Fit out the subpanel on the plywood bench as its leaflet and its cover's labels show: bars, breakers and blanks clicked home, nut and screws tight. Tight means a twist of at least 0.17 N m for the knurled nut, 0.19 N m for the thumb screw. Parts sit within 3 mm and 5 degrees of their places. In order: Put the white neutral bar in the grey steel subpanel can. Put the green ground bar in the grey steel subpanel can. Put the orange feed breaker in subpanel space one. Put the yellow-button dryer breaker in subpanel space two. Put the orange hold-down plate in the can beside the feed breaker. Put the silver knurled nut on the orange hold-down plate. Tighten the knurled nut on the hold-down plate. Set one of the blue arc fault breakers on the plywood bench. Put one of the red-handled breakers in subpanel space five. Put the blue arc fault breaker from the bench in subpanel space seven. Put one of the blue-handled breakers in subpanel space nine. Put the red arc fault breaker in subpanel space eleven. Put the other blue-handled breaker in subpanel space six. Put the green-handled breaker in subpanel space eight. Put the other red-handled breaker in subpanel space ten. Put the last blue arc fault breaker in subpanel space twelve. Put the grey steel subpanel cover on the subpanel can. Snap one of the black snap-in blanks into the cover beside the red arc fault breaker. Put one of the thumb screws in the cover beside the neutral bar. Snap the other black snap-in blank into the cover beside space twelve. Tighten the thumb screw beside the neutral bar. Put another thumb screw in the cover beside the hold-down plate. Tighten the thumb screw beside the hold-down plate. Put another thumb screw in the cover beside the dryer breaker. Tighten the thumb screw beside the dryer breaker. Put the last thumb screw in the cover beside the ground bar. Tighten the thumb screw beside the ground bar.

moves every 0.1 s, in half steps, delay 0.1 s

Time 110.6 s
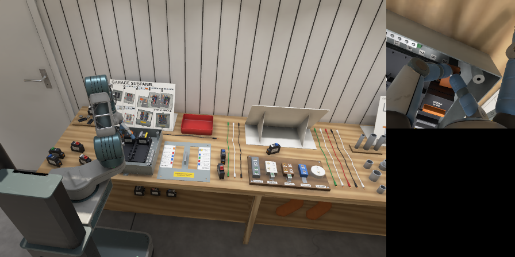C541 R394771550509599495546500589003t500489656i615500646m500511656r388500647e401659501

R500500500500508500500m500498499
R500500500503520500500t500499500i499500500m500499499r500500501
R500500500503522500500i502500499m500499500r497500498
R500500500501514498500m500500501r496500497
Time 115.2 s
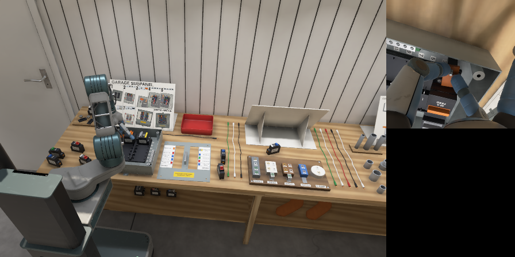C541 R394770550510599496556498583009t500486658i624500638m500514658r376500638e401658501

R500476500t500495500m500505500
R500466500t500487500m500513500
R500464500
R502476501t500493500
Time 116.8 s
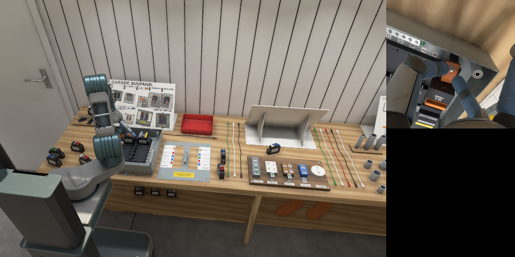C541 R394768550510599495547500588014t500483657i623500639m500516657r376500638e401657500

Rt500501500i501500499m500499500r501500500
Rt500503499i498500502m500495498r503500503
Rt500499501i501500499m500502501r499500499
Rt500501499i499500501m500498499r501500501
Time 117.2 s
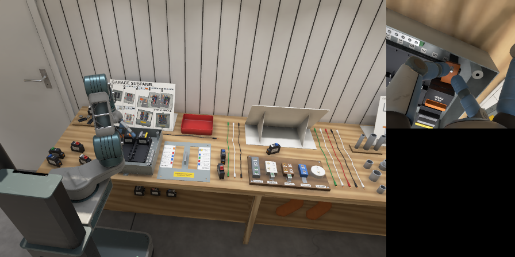C541 R394768550510599495547500588008t500486657i622500640m500513656r378500640e401657500

R500504500500498500500t500500501i502500498m500501502r498500498
R500508500t500501499i499500500m500498499r501500500
R500510500t500502499i497500503m500497498r506500505
R500510500t500501500i501500499m500499500r499500500
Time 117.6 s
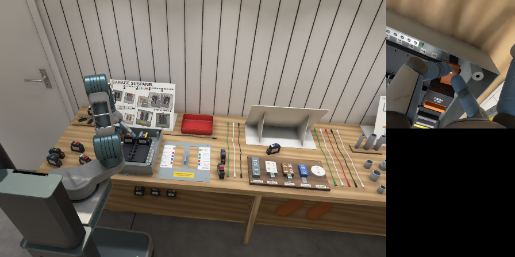C541 R394769550510599495546500589006t500487656i622500640m500512656r379500640e401657501

R500510500502500501500t500502500i497500503m500497499r502500502
R500510500i495500504r506500505
R500510500t500498501i502500498m500503502r497500498
R501510498t500498501
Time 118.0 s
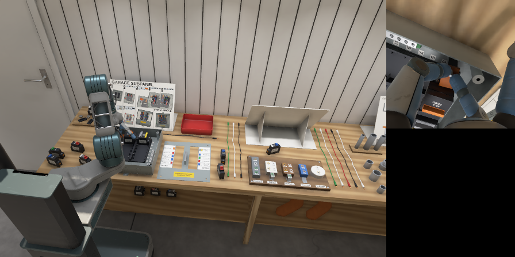C541 R394771550509599496546500589003t500488656i619500642m500511656r382500643e400658502

R500498500t500497502
Rm500504503
Rm500503502
Rm500501501
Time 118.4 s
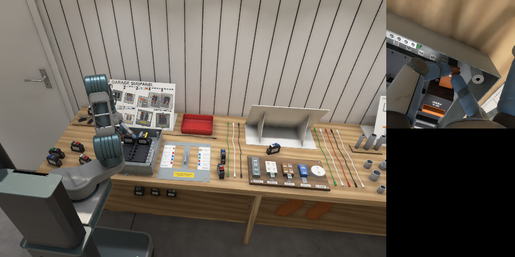C541 R393771551509599496546500589008t500486657i624500638m500514658r376500638e401658501

hold
Rm500501500
R501500498
hold
R500502500498506499500
R500502500501518498500
R500502500501524498500m500499500
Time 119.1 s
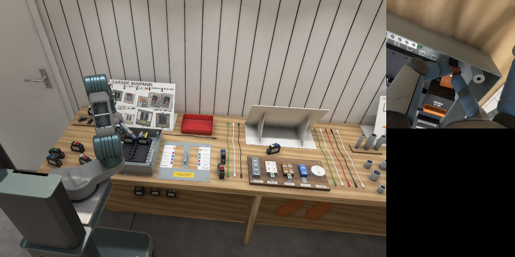C541 R394771550510599495551499586009t500486658i624500638m500514658r376500638e400658501

hold
R500498500500506500500
R500486500
R500474500t500491500m500510500
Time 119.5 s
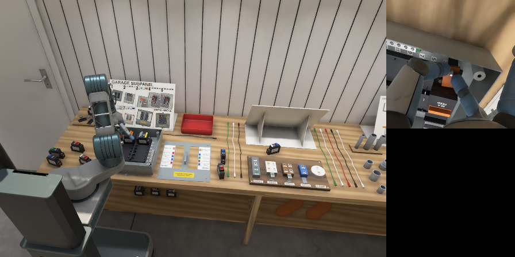C541 R394769550509599495557499582009t500486658i624500638m500514658r376500638e400657501

R499464502t500488500m500513500
R500466500
R500480500
hold
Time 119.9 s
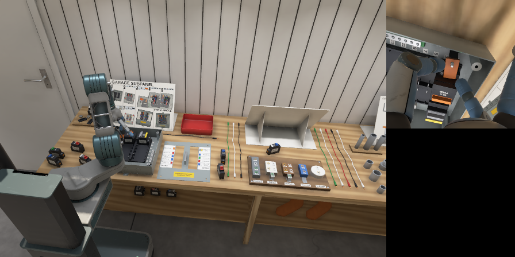C541 R394763550509599495557499582032t500474658i624500638m500526658r376500638e401655498

hold
hold
R510510503t500497500m500503500
R519522505
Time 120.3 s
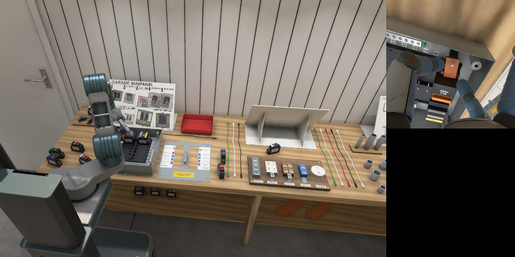C541 R394764550509599495557499582035t500473658i624500638m500527658r376500638e401655499

R516530502
R506530499
R498526499
R498522499
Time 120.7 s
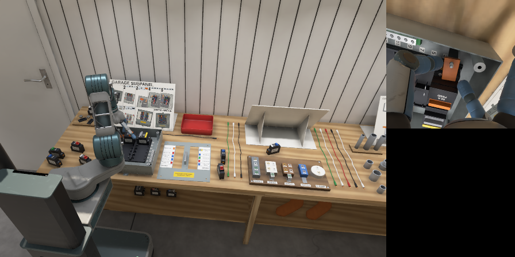C541 R396770551509599494557499582039t500471658i624500638m500529658r376500638e401658502

R500514500
R500506497
R499502494
R498500493
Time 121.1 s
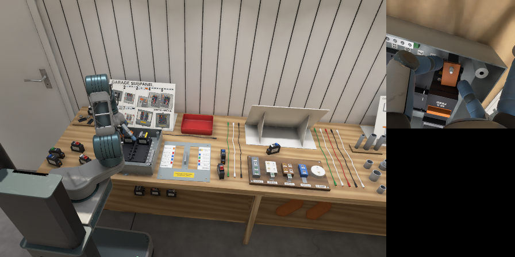C541 R396772550509599495557499582040t500471658i624500638m500530658r376500638e401658502

R501500493
R501502493
Rm500498499
hold
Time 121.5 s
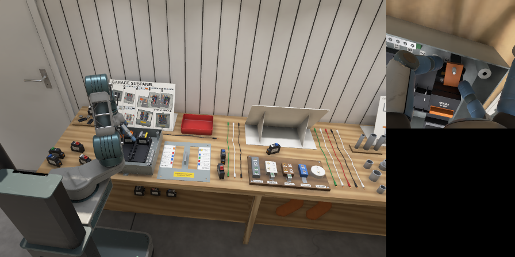C541 R396772549510599495557498582041t500471658i624500638m500531658r376500638e401658502

Rm500497499
hold
Rm500498500
R500500500
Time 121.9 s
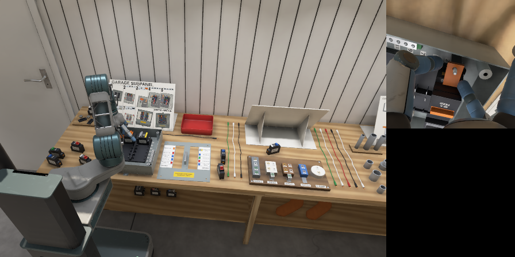C541 R396772549510599495557499582039t500471658i624500638m500529657r376500638e401658502

hold
hold
hold
R500498503m500501501
R501494506
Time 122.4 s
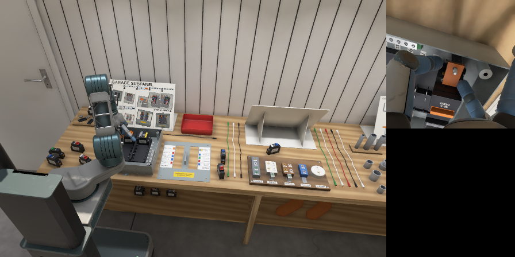C541 R396772549509599495557499582038t500471658i624500638m500528657r376500638e401658502

R499486504m500501500
R499474502
R498456499
R495444503500502500500
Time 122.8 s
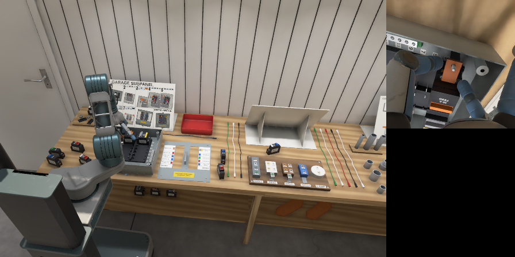C541 R396768550509599495557499582039t500471658i624500638m500529657r376500638e402656499

R478448521502514501500
R458464543504528501500t500506500m500495500
R440482562504538501500
R431496570504544501500
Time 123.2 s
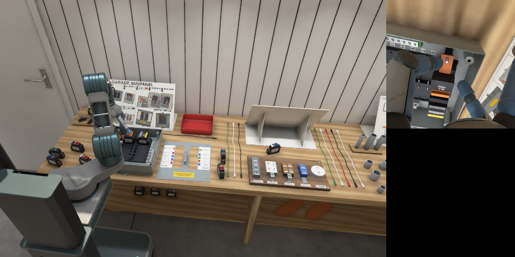C541 R390758556508600496568498573034t500474658i624500638m500527657r376500638e398655501

R429500574506546502500t500503499m500497499
R429500576506548502500t500505498i495500504m500494498r503500502e459534554
R429500576508548503500t500500499i501500500m500499500r500500499
R430502575506546505500t500499501i501500499r499500499
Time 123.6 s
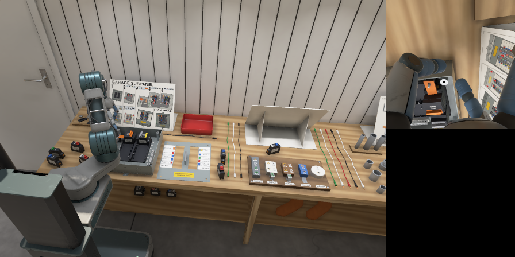C541 R374758572505600497589497545023t500479657i622500640m500522656r378500639e389662514

R427502575505546504500
R427500575505546504500
R430502572505546504500
R438506565505544504500
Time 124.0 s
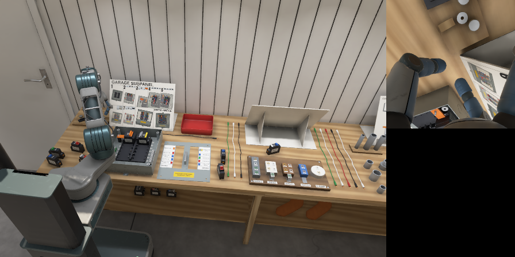C541 R359758588502600498599498512026t500477658i624500638m500523657r376500638e378671526

R453520549505532504500
R471538530503516502500
R489552514502506501500
R496556505
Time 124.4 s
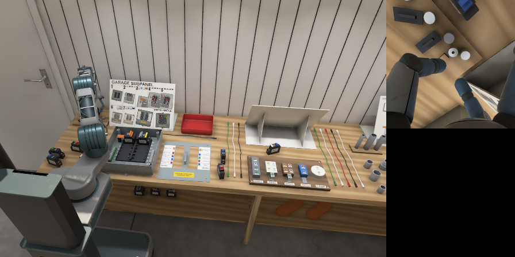C541 R350764597500600499600500491026t500477658i624500638m500523657r376500638e372680533

R499538502503500500500
hold
hold
hold
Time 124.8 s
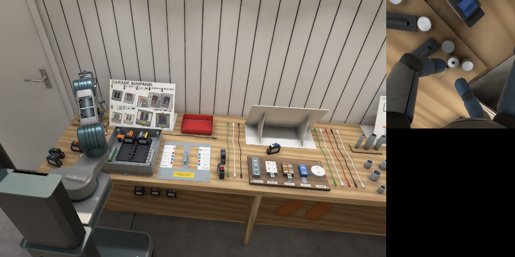C541 R349770598500600500600500491026t500477658i624500638m500523657r376500638e371681533

R503522500
R502542497
R502546497
R500534500e503522505
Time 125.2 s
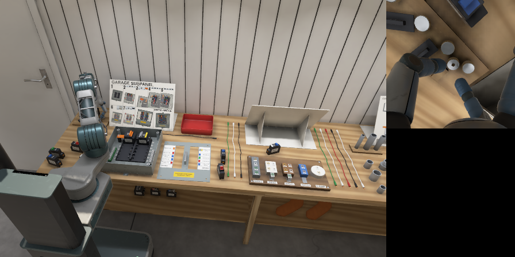C541 R350776598500600500600500491026t500477658i624500638m500523657r376500638e371684534

R500522500
R500512503t500506499m500496500
R500504503
Rt500505500m500496500
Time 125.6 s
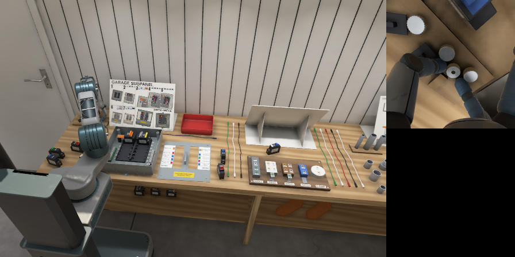C541 R350780598500600500600500491022t500480657i624500638m500521657r376500638e371687535

Rt500504500m500496500
R502502501m500496500
Rt500501499m500499499
Rt500503498i497500502m500494497r503500503
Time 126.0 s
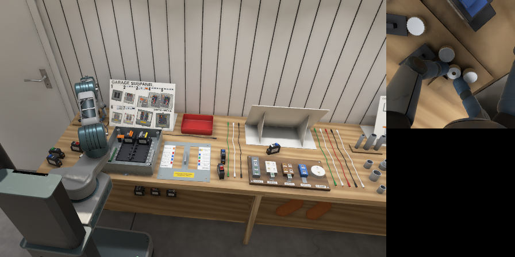C541 R350780598500600500600500491016t500484658i624500638m500519658r376500638e371687535

Rt500506497i494500505m500490495r507500506
R500500500t500506497i493500506
R500498500i493500505r507500506
R500494500t500504499i493500505m500495498r507500505
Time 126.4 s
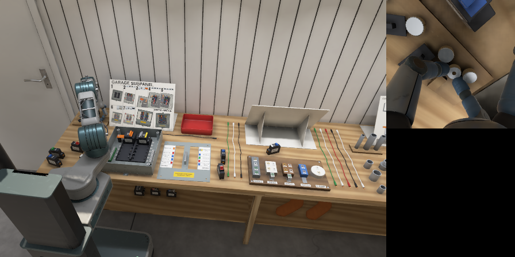C541 R350780598500600500600500491013t500485657i618500643m500517656r381500643e371687535

R500488500t500502500i493500505m500498499r507500505
R500478500i497500503r504500503
R500456500t500502499i498500502r504500503
R500440500t500503499i497500502m500496499
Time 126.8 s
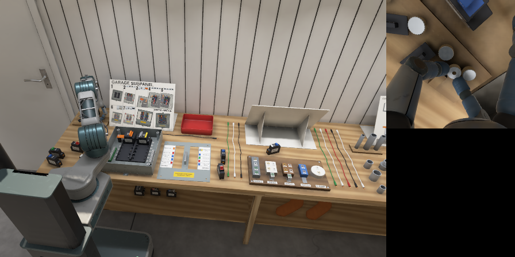C541 R350776598500600500600500491014t500484657i612500648m500518657r388500648e372684534

R500454500i498500501r500500499
hold
Rm500495498r500500499
hold
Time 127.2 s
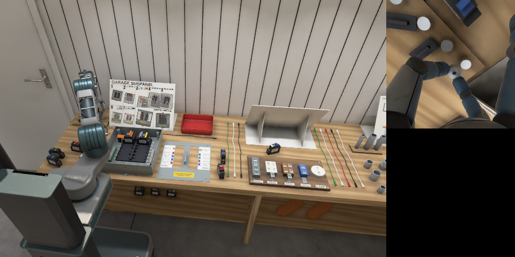C541 R350769598500600500600500491014t500485657i610500649m500518658r389500648e372681533

R502500491i501500500m500494498r500500501
R507508459
R513516423
R515518404499500502500t500504498
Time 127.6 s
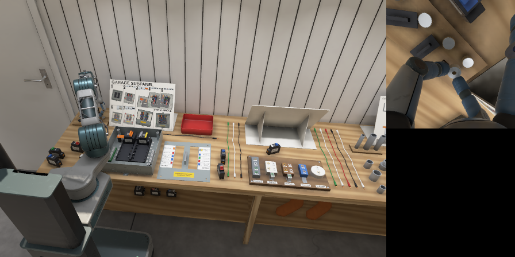C541 R351771593500600500600500491014t500485658i611500649m500518658r389500649e374676528

R513518400m500493497r499500499
R512518402t500505498i499500501m500492496
R514518402t500505497i497500502m500491495r502500501
R514520402t500506497m500490495r505500503e521474451
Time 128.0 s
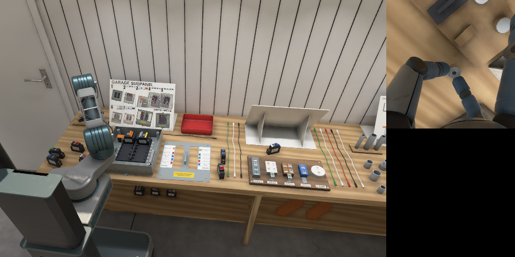C541 R353775571500600501600500491013t500485657i611500649m500517657r389500648e379666517

R514522406t500507497i499500501m500490495r507500504
R514526419i498500501r507500504
R509530438i498500501r507500504
R505526465t500504498i499500500m500493497r506500503
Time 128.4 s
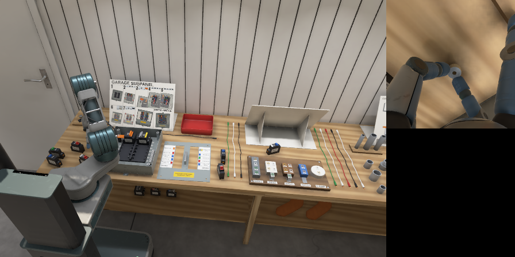C541 R356780553500600500600500491012t500485657i608500651m500517657r396500652e381662509

R502516488i499500500m500494497r502500501
R500508500t500502499m500496498r497500498
Rm500497498
Rt500501500m500499500r499500500
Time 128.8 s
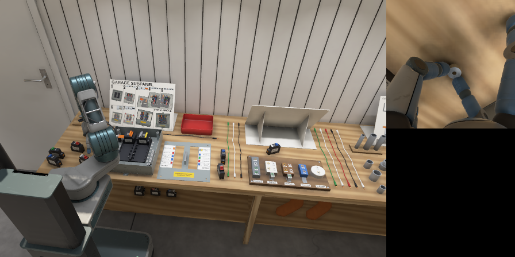C541 R357783550500600500600500491013t500485657i606500651m500517657r398500653e381663510

Rt500499500i501500500m500501500r503500502
R500500500t500497500m500503500r503500502
Rt500495500m500505500
Rt500492500i508500494m500506500r489500493
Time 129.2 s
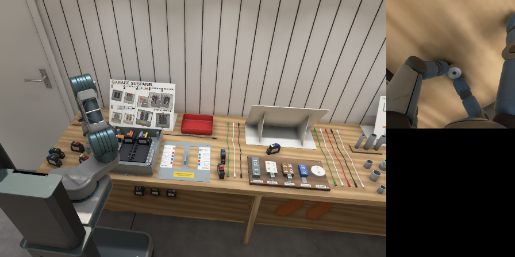C541 R357783550500600500600500491019t500482657i607500651m500520657r399500654e381663510

Rt500494500i510500493r486500491
Rt500497500i511500492r483500488
Ri510500492m500501500r487500490
Ri508500493r490500492
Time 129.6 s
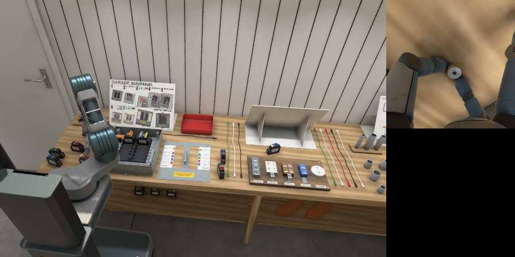C541 R357783550500600500600500491028t500477657i619500643m500524657r382500643e381663510

Rt500503499i504500496m500495499r495500496
Rt500506497i499500501m500491496r504500503
Rt500507497i493500506m500490496r507500505
R500494500t500498501i502500498m500503501r498500498
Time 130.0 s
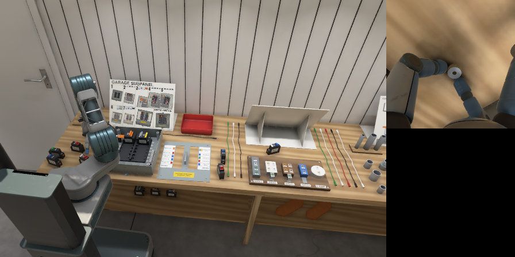C541 R357783550500600500600500491016t500482655i621500641m500517654r381500643e381663510

R500466500m500506503
R500436500t500495502r494500495
R500420500t500498501i502500498
R500424500
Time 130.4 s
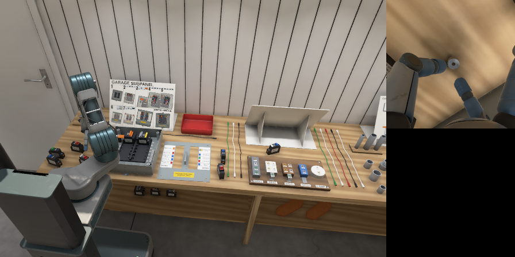C541 R357772550499600500600501491026t500477657i624500638m500522657r377500638e384658504

R500452500
hold
hold
hold
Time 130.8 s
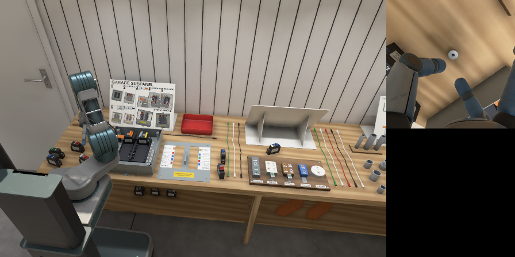C541 R357766550500600500600500491026t500477658i624500638m500523657r376500638e385655502

Rt500499500
Rt500490504i496500504m500510504r504500504
Rt500473506i487500511m500532507r513500511
Rt500447504i477500516m500547506r523500516
Rt500448499i475500515m500550499r526500515
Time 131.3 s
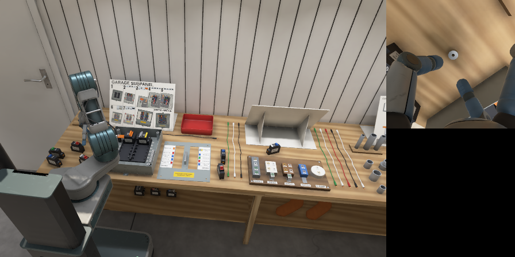C541 R357766550500600500600500491063t500458663i617500644m500541663r383500645e385655502

Rt500465496m500542494r519500510
Rt500479494i489500505m500528493
hold
hold
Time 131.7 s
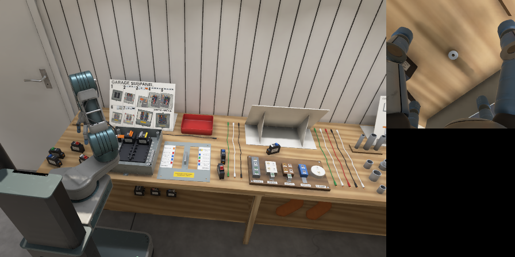C541 R357766550500600500600500491159t500410659i595500657m500589659r405500657e385655502

R500474500500488500500t500504499i493500500m500496499r507500500
R500452500500474500500t500511499i487500500m500489499r513500500
R500462500500454500500t500511500m500489500r512500500
R500486500500436500500t500511500i489500500m500489500r511500500
